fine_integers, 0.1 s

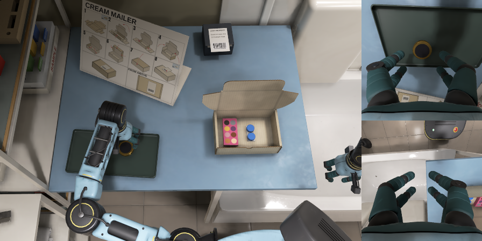R 345 -250 1003, 0 0 -100, 0 100 0, 26, tips 18 -21 131, 19 21 131, -19 21 131, -19 -21 131. L 447 466 950, -1 0 -100, 0 100 0, 66, tips 18 41 131, 19 -41 131, -19 -41 131, -19 41 131. Base. Camera -14 242 2159, 41 2 -91, 5 -100 0
34527,-24979,100274,15,-31412,35,2563,1815,-2082,13064,1857,2101,13103,-1857,2112,13058,-1857,-2086,13106,44650,46597,95033,59,-31346,-16,6582,1840,4104,13062,1857,-4098,13079,-1857,-4102,13108,-1857,4093,13073,0,0,0

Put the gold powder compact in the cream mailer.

34537,-24967,100269,15,-31412,25,2555,1815,-2075,13067,1857,2137,13112,-1857,2149,13060,-1857,-2125,13115,44349,46614,91364,65,-31348,-15,6621,1841,4169,13041,1857,-4185,13045,-1857,-4098,13091,-1857,4129,13073,-3,4,4
